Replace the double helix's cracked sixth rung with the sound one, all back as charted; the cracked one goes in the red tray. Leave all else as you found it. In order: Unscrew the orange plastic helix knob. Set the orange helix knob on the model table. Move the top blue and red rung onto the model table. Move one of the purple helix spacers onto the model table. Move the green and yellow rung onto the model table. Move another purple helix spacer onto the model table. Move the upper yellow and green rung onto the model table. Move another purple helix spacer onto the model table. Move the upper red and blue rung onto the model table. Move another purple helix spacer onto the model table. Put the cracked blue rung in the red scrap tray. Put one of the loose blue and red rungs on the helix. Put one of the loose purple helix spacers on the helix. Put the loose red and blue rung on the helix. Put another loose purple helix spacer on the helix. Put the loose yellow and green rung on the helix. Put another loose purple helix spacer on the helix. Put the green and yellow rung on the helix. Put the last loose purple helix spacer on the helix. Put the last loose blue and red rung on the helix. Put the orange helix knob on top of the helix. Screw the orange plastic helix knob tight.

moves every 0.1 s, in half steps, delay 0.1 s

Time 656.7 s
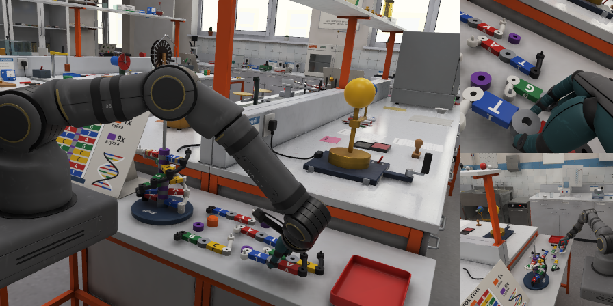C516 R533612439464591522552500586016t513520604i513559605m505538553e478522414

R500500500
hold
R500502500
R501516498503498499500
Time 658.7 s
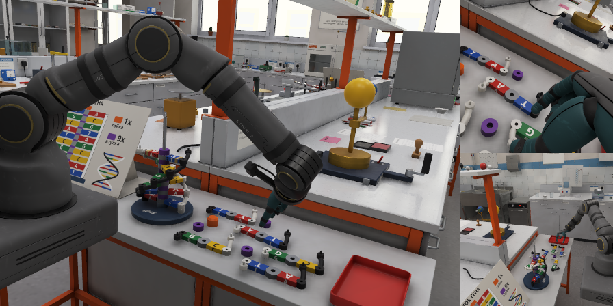C516 R526588448464591522549498587024t513514605i512564605m505537562e471504418

R399392615499492502500
R395394613499490502500
R393394612499488502500
R390396609499488502500
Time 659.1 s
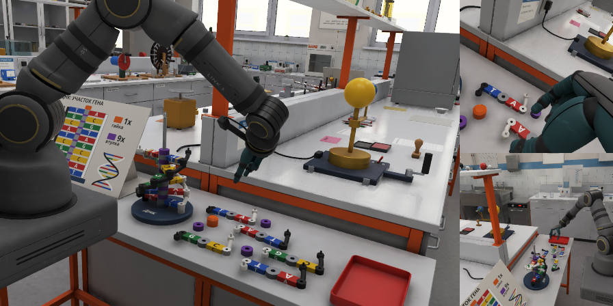C516 R510571465463591520545498589024t512514605i512564605m505537562e456488424

R389396608499486502500
R385400606499486502500
R383402606499486502500
R380412608499488502500
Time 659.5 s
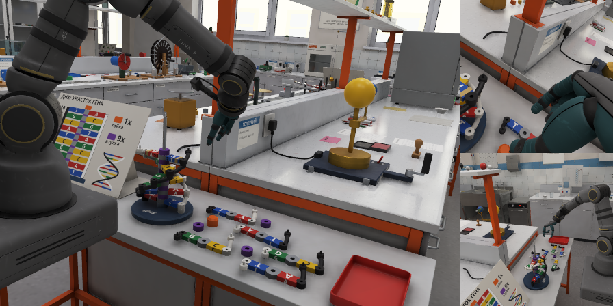C516 R492555482462591517539499592024t512514605i512564605m505537562e440478426

R376426611499490502500
R376446611
R379462606
R397480590
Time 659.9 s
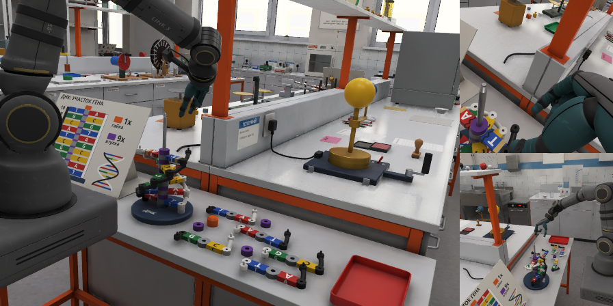C516 R473544499461591514534500594024t512514605i512564605m505537562e427474425

R422490568
R453498542
hold
R492500508
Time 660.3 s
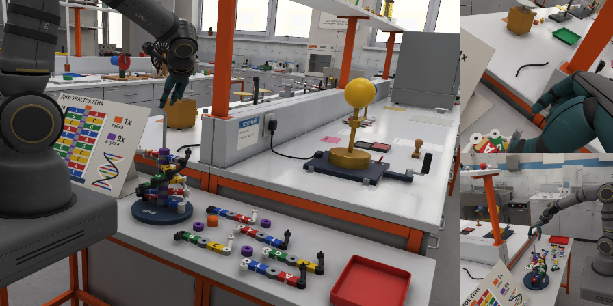C516 R461542510460591514534500594024t512514605i512564605m505537562e422474425

hold
hold
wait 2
R502518501
R502538501
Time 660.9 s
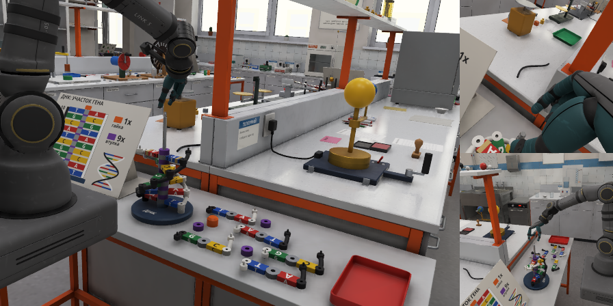C516 R460542510460591515534500594024t512514605i512564605m505537562e422474425

R502566501
R502586501
R502600501
R503604499
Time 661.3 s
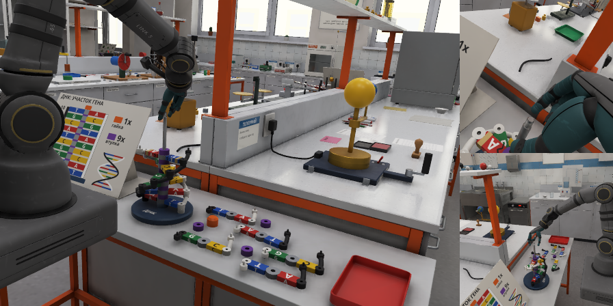C516 R460552510460591515534500594024t512514605i512564605m505537562e425474427

R501604498498502499500
R501598498
R501580498
R501560498t500503500i500497500
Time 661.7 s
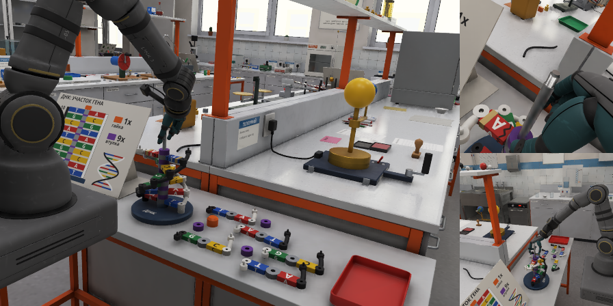C516 R460568510460591514534500594024t512514605i512564605m505537562e432477432

R500536500500500500500t500505500i500495500
R500520500t500505500i500495500
Rt500505500i500495500
Rt500505500i500495500
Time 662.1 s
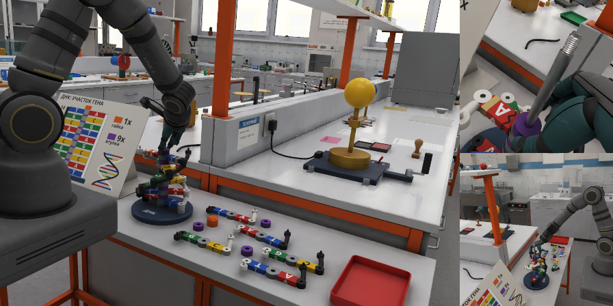C516 R460575510460591514534500594018t513518605i513560605m505537562e436479435

Rt500505500i500495500
R502496501t500501500i500499500
R502484501t500506498i501493498m500500499
R502466501t501512496i502487496m500500497
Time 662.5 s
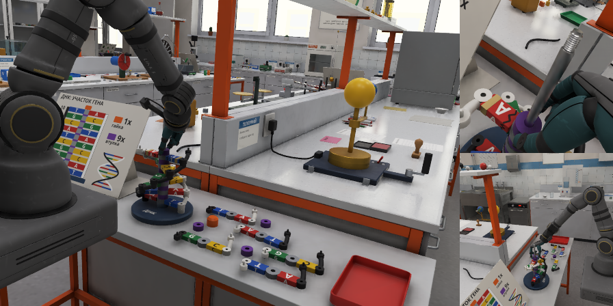C516 R460575510460591514534500594015t513520605i512558606m505537562e437479435

R500438500t501517495i502483495
R500412500m500500497
R500394500m500500497
R501384498
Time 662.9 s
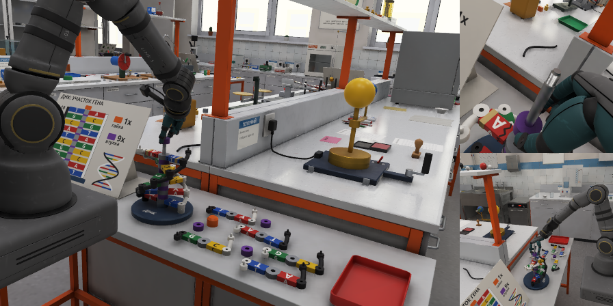C516 R460565510460591515534500594012t513522604i512556605m505537559e432477432

R500380500m500500497
R503378499
R506382496
R511394490500504500500m500500498
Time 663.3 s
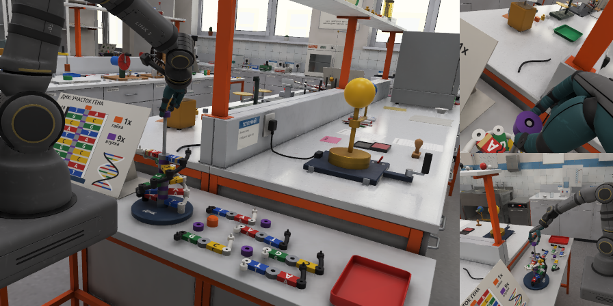C516 R460546510460591514534500594012t513522604i512556605m506537556e424474426

R527428475500508500500
R545468457499514502500
R568522445499518502500m500501498
R581568440499518502500
